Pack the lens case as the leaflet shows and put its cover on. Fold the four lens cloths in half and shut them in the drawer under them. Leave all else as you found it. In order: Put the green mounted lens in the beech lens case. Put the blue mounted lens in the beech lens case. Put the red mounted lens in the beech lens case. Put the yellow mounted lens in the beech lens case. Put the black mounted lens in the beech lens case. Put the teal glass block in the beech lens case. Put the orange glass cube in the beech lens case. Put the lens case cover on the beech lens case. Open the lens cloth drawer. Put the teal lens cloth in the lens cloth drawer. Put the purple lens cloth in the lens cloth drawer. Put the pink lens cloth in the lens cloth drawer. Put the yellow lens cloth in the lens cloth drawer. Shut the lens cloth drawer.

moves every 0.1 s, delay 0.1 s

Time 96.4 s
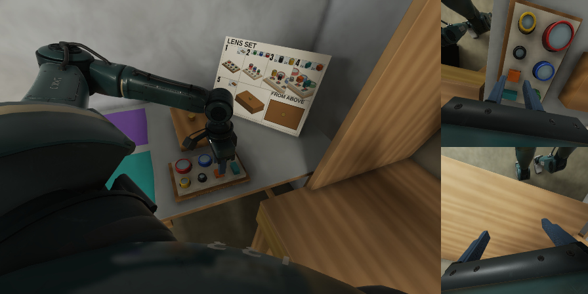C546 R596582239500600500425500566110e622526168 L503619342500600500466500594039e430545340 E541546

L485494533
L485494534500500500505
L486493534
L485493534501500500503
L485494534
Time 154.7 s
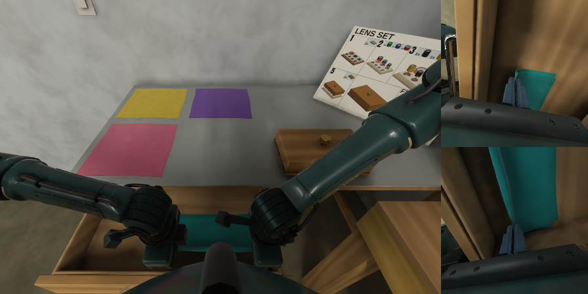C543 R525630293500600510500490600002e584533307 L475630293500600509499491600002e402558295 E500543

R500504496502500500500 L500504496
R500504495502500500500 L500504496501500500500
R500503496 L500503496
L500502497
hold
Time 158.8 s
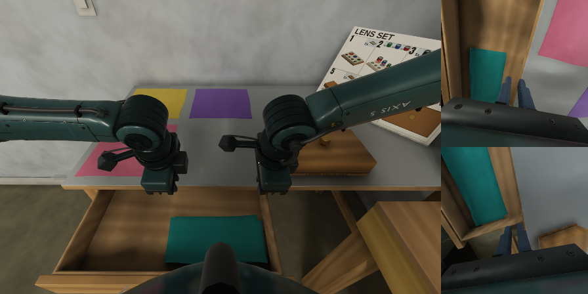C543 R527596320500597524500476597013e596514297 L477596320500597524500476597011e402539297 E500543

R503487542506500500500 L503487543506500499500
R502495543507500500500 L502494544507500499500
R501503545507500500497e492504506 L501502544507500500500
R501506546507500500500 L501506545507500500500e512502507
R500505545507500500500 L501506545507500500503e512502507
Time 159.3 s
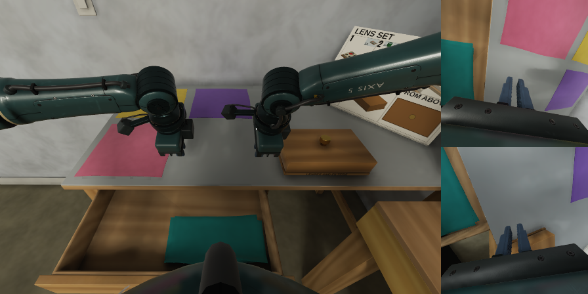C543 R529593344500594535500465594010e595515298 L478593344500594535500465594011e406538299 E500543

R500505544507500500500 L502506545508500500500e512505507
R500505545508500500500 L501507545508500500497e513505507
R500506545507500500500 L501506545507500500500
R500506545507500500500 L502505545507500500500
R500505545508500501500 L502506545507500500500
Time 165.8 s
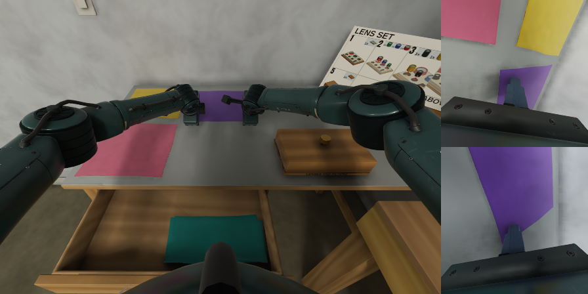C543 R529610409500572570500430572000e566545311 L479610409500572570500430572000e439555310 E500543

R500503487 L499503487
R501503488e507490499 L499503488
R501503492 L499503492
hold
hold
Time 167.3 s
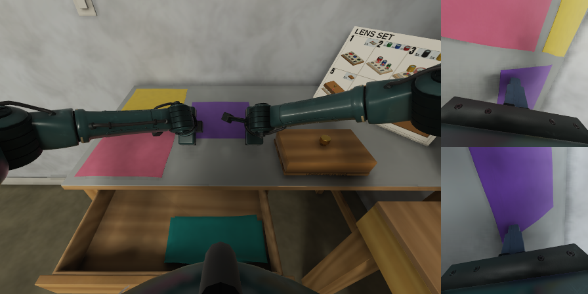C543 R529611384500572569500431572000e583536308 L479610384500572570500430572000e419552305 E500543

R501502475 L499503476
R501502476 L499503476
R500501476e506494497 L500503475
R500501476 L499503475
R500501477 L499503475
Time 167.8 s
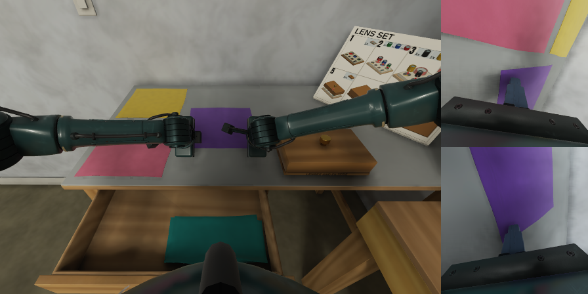C543 R529611371500572569500431572000e588534306 L479610371500572570500430572000e413551303 E500543

R501501477 L499503476
R501501476 L499503476
R500501476 L499502475e494498497
R500501477 L499502475
R501501477500500500500 L500502476
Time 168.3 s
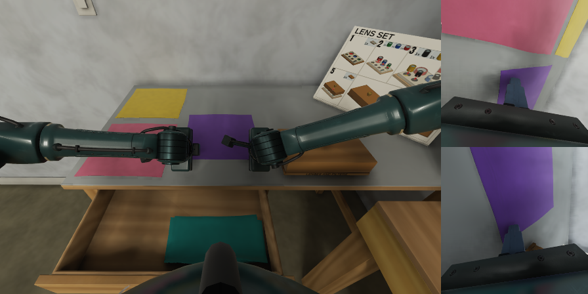C543 R529611358500572569500431572000e592533305 L479610358500572570500430572000e409551301 E500543

R501501477e504498498 L500502476
R500501477e502497499 L499502475
R500501477 L499502475
R500501478 L499502478
R501501487 L499502486
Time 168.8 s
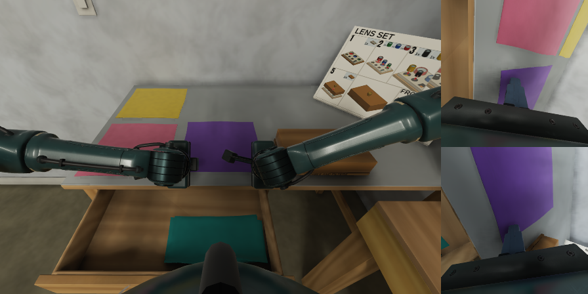C543 R529611346500572570500430572000e594533304 L479610346500572569500431572000e407552299 E500543

hold
R500501500
hold
R500500500
R500497500499500500500 L500498499
R500493501498500500500 L500494499498500500500
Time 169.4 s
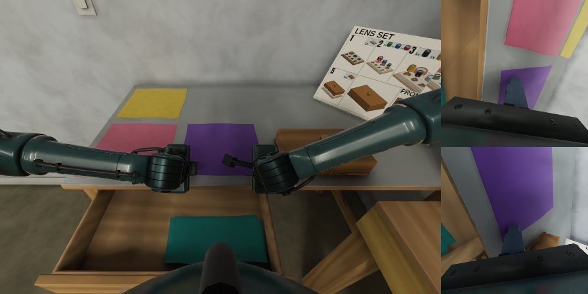C543 R529611343500572569500431572000e594533304 L479610344500572569500431572000e406553299 E500543

R500490501498500500500 L500491501498500499500
R500490501498500500500 L499490502498500500500
R500490502 L500490502498500500500
R500491503498500500510 L500491502497500500510
R500495508492500500509 L499495508492499500509
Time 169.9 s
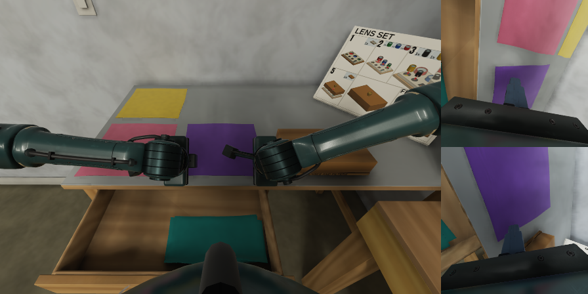C543 R529605344500575567500433575000e595529302 L479605344500575566500434575000e405550298 E500543

R500498515487500500515 L500498515487499500516
R500499517485500500500e495489500 L501499517485500500500e508488505
R500499517484500500512 L500499517485500500515
R500499517484500500500 L500498517485500500500
R500499516484500500509 L500499516484501500523
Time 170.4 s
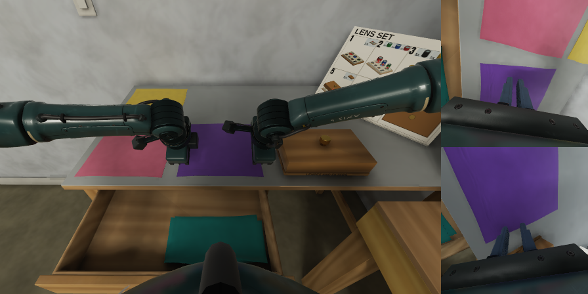C543 R529604352500589545500455589024e594525302 L478604352500589545499455589011e408545301 E500543

R500498516485500500500 L500498516485501500500
R500498516485500500508 L500498517485500501517
R500498516484500500500 L500498517485500501500
R500498516484499500508 L500498516485500500508
R500497516485499500500 L500497516485499500500
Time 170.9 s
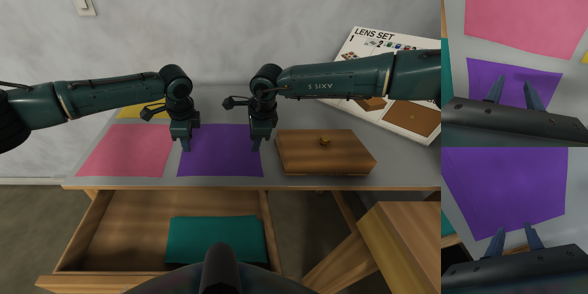C543 R529603361500599517500483599045e586528306 L478603361500599517500483599045e418544305 E500543

R500497515486500500500 L500497515486499500500
R500499509491500500500 L500498509491500500500
R500500503
hold
L500500501
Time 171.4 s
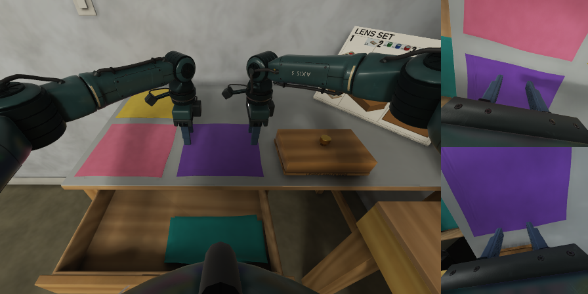C543 R529602366499600499499501600049e576534309 L479602366500600500500500600049e430545309 E500543

R501500501
hold
R500501500 L500501500
R500508500 L500508500
R500516499 L500516501
R499519499 L499519502
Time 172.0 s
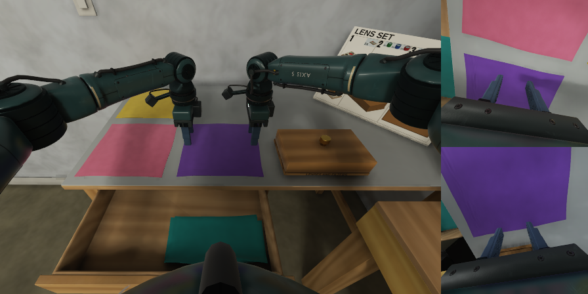C543 R529604366500600500500500600049e576534310 L479603366500600500500500600049e430546309 E500543

R499518499 L499517502
R500511500 L500511501
hold
hold
hold
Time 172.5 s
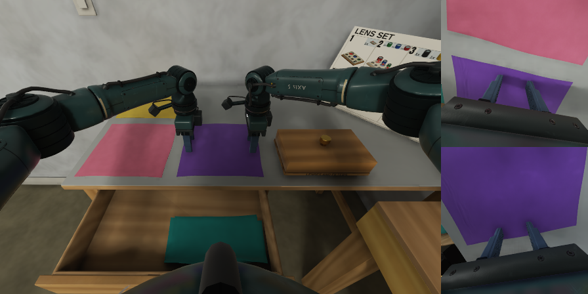C543 R529611366500600500500500600049e576538310 L478611367500600500500500600049e431549309 E500543

R500501500 L500501500
R500503499 L500502500
R500504499 L500503500
R500503500 L500503500
R500502500 L500503500
R500502500 L500503500
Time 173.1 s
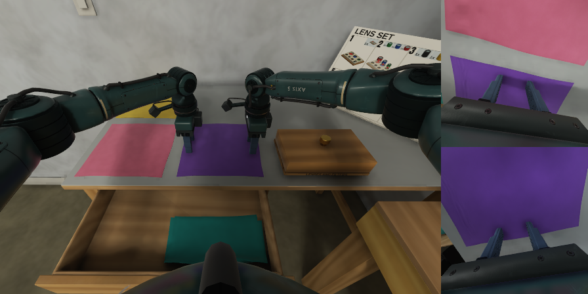C543 R529612366500600500500500600049e576539310 L479612367500600500500500600049e431550309 E500543

R500502500 L500502500
hold
hold
R500502500500500499494 L500502500500500500494
hold
hold
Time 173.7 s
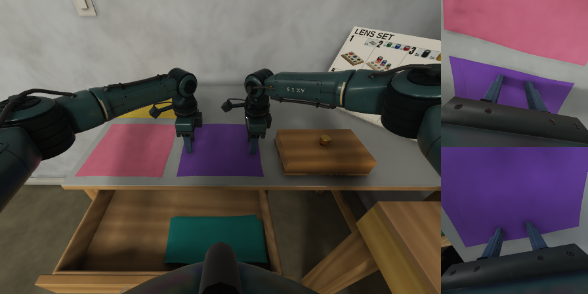C543 R529612366501600501500499600044e575539310 L479612367500600501500499600043e431550309 E500543

hold
R500502500500500501493 L500502500499500500493
hold
hold
hold
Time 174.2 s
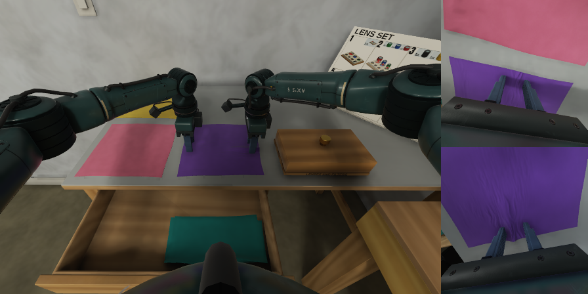C543 R529612366500600501499499600037e576539310 L479612367500600500500500600037e431550309 E500543

R500502500499501500494 L500502500500500500494
hold
R500502500500500500500
hold
R500502500500500500493 L500502499499500500493
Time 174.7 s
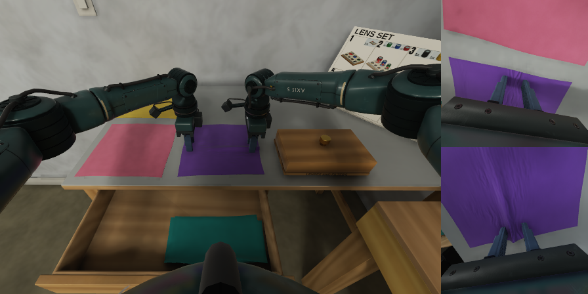C543 R529612366500600501500499600031e576539310 L479612367500600501500499600031e431550309 E500543

hold
L500502500
hold
R500502500500500500494 L500502499500500500494
hold
L500502500
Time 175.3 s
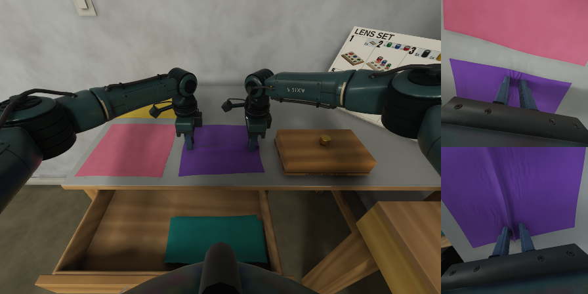C543 R529612366500600501500499600019e576539310 L479612367500600500500500600018e431550309 E500543

hold
R500502500500500500493 L500502500500500500493
hold
hold
hold
R500502500499500500496 L500502500499500500496
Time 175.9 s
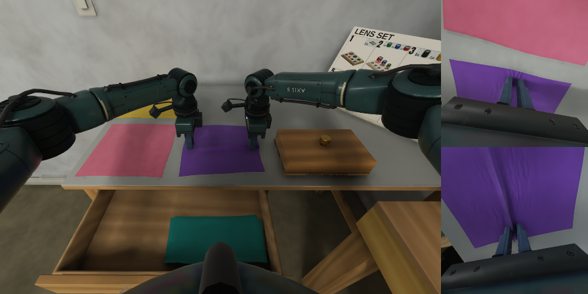C543 R529612366500600501500499600012e576539310 L479612367500600501500499600012e431550309 E500543

hold
R500502501500500500497
hold
L500502500500500500495
hold
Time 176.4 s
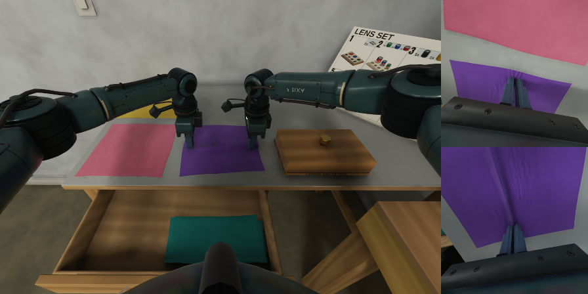C543 R529612366500600500500500600003e575539310 L479612367500600500500500600006e431550309 E500543

hold
hold
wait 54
L500498499e500495501
L500495499500500500540
L501495499500500500540
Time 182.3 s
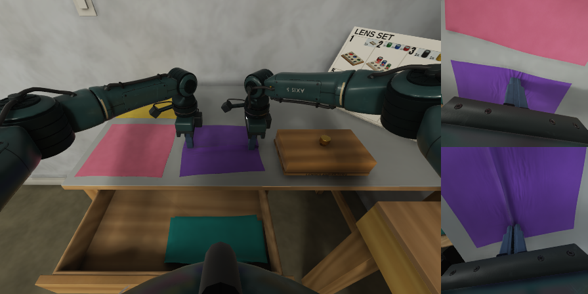C543 R529613366500600500500500600003e575539310 L479612367500600500500500600000e431550309 E500543

L501498498500500500540
L501500499500500500540
L500500500500500500539
hold
hold
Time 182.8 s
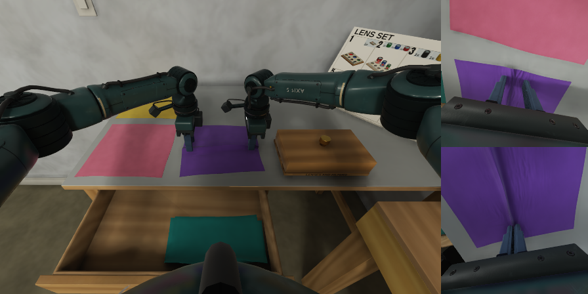C543 R529613366500600500500500600003e575539310 L479611366500600500500500600039e431549309 E500543

L500501501
hold
hold
L501502500
L501503500
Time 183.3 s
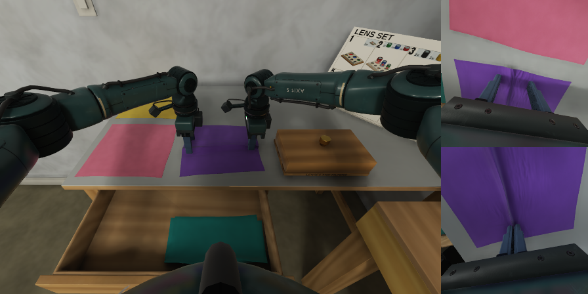C543 R529613366500600500500500600003e575539310 L479611366500600500500500600055e431549309 E500543

L500504501
L500504501
L500504500
L500503500
L500503500
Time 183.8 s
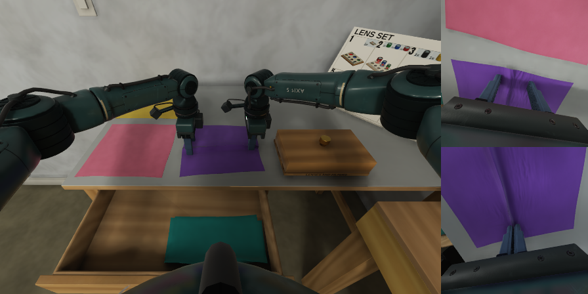C543 R529613366500600500500500600003e575539310 L479612367500600501500499600055e431550309 E500543

hold
hold
L500503500499500500493
hold
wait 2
L500503500499500500493
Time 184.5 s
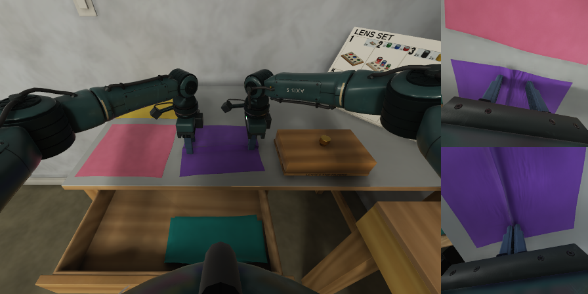C543 R529613366500600500500500600003e575539310 L479612367500600500500500600049e431550309 E500543

hold
L500503499
hold
L500503499500500500494
hold
hold
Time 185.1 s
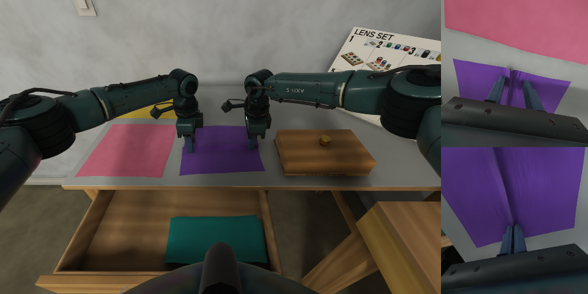C543 R529613366500600500500500600003e575539310 L479612367500600501500499600037e431550309 E500543

hold
L500503500499500500494
hold
hold
hold
L500503499499500500493
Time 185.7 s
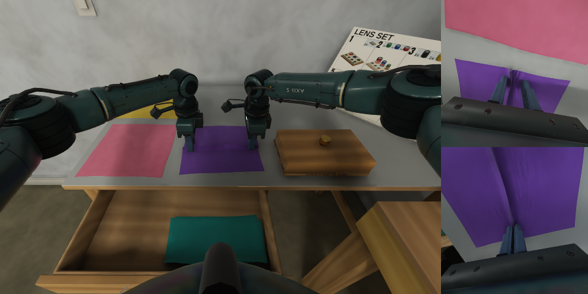C543 R529613366500600500500500600003e575539310 L479612367500600500500500600031e431550309 E500543

hold
hold
hold
L500503500500500500494
hold
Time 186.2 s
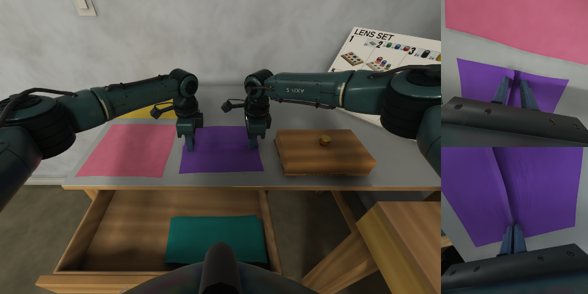C543 R529613366500600500500500600003e575539310 L479612367500600500499500600020e431550309 E500543

hold
hold
L499503499499500500493
hold
hold
hold
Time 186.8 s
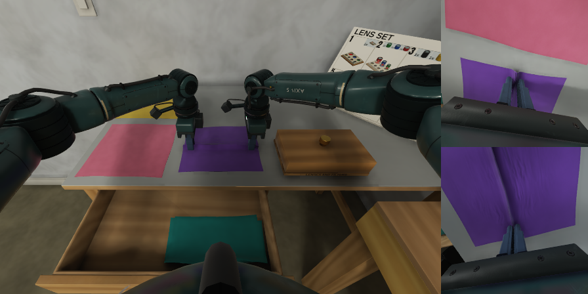C543 R529613366500600500500500600003e575539310 L479612367500600500500500600012e431550309 E500543

L500503500499500500496
hold
hold
hold
L500503499500501500495
hold
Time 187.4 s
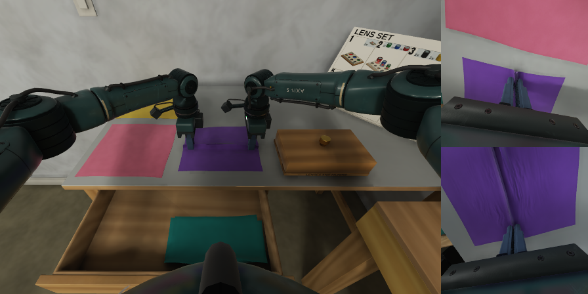C543 R529613366500600500500500600003e575539310 L479612367500600500499500600006e432550309 E500543

hold
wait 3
R501498501 L500500500
R501495501 L500497500
R500493501 L500494500
R499493500 L499492500
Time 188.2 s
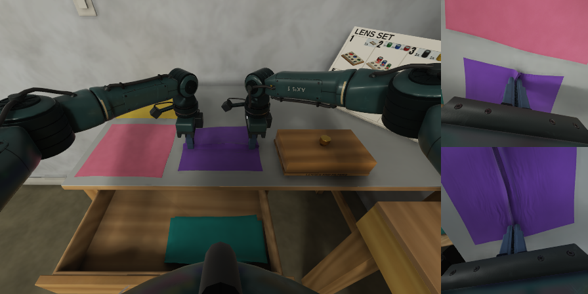C544 R529612366500600500500500600002e576538310 L479612366500600500500500600003e431550309 E500543

R500493500 L499493500
R500492500 L500492500
R500487500 L500487500
R500482500 L500482500
R500480500 L500480500
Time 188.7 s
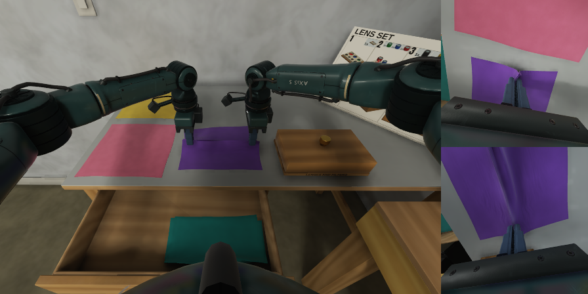C544 R529607366500600500500500600002e576536310 L479607366500600500500500600003e431547309 E500543

R500480500 L500480500
R500480500 L500481500
R500481500 L500480500e501487500
R500480500e499489498 L500480500
R500480500e498487498 L500480500
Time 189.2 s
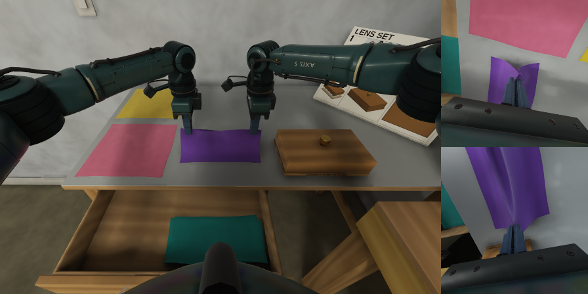C543 R529595366500600500500500600002e577530309 L479595366500600500500500600003e430541309 E500543

R500480500 L500480500
R500481499 L500481500
R500483495 L500483495
R500486490 L500485489
R500486488 L499486487
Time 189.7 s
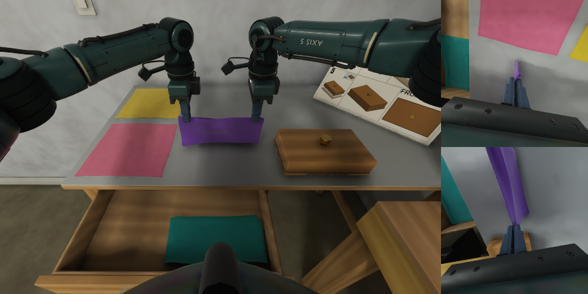C544 R529584365500600500500500600002e577524307 L479584365500600500501500600003e430536309 E500543

R500486487 L500486487
R500486487 L500487487
R500488489 L500488488
R500492493 L499492493
hold
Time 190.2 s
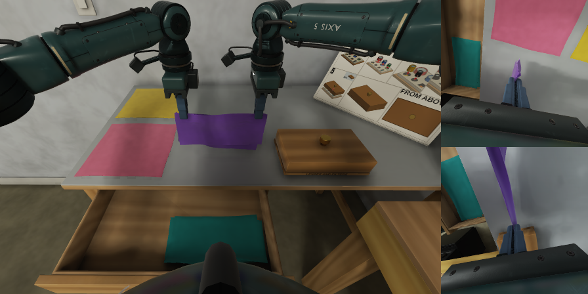C543 R529577358500600500500500600002e582519305 L479577358500600500501500600003e425532307 E500543

hold
hold
hold
hold
hold
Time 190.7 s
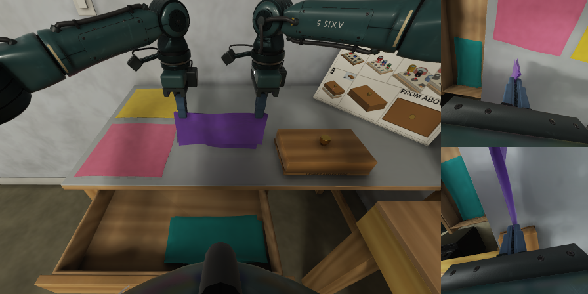C543 R529576357500600500500500600002e582519304 L479576358500600500500500600003e425532307 E500543

hold
hold
hold
hold
hold
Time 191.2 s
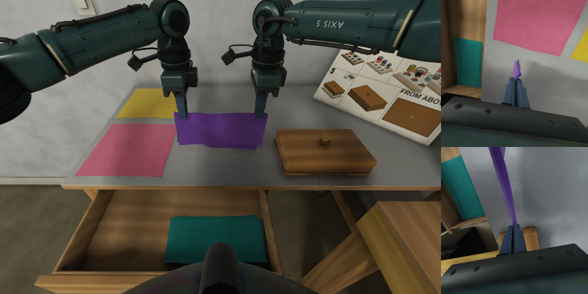C543 R529576357500600500500500600002e582519304 L479576358500600500500500600003e425532307 E500543

hold
hold
hold
hold
hold
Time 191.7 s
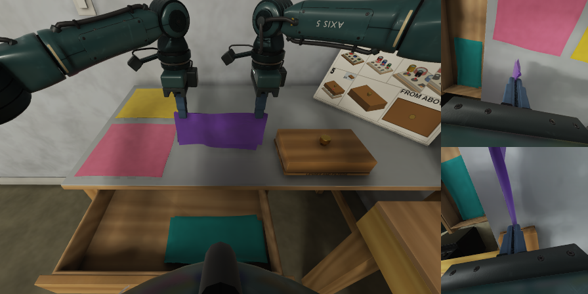C543 R529576357500600500500500600002e582519304 L479576358500600500500500600003e425532307 E500543

hold
hold
R500500494 L500500493500499500500
R499500488 L499500487
R498500486 L498500485
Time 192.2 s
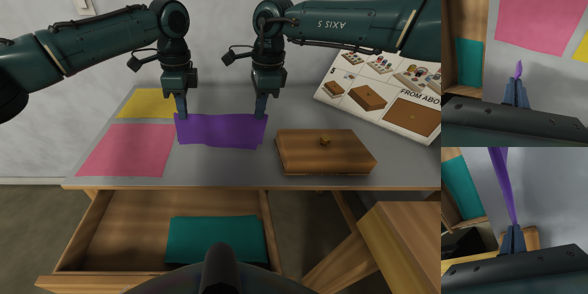C544 R529576356500600500500500600002e583518304 L479576356500600500500500600003e424532306 E500543

R498500485 L498500485
R498500482 L497500482e488496495
R497500478 L497500478
R497500476 L497500476
R497500476 L497500476
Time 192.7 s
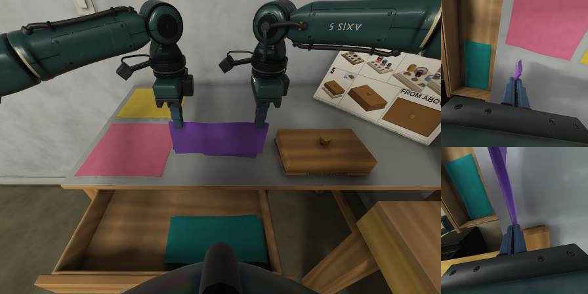C543 R527576345500600500500500600002e588517302 L478576345500600500500500600003e417531304 E500543

R498500477 L497500477
R498500476e506492494 L497500477
R497500476 L497500476
R497501477 L497500477
R499504480 L498504480
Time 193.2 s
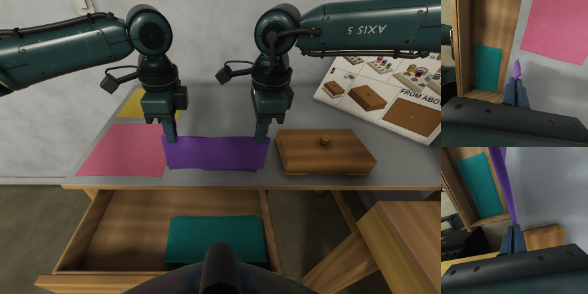C543 R526576332500600500500500600002e592513299 L476576332500600500500500600003e410532300 E500543

R500508484 L499509483
R500510485 L500510485
R500511486 L500511487
R500515491 L500515491
R500520498 L500519497
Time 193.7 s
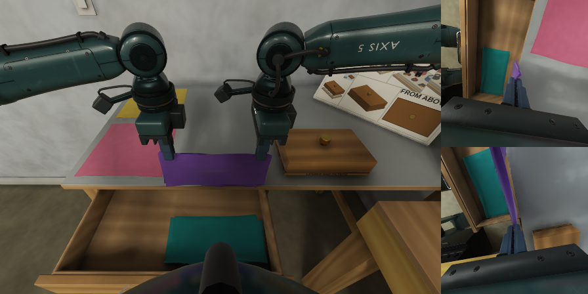C543 R525581324500600500500500600002e595514297 L476581324500600500500500600003e406534298 E500543

R500522500 L500522500e499506500
R500521500 L500522500
R500521499 L499521499
R500522500 L500521499
R500521500 L500521500
